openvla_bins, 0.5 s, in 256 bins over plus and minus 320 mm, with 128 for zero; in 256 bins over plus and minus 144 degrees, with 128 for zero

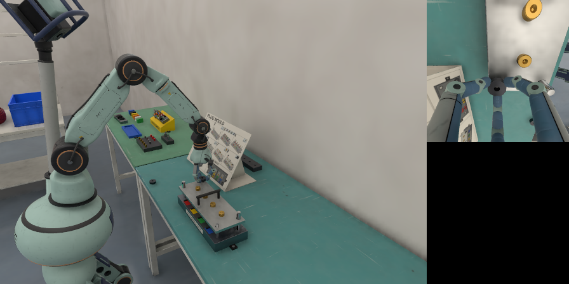R -51 161 1298, 3 92 39, -100 2 2, 27, tips 0 -22 146, 18 10 146, -19 10 145. Base. Camera 765, -2 -92 -39

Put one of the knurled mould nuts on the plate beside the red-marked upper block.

128 128 128 129 169 145 22 128 129 128 128 127 127 129 127 128 128 128 128
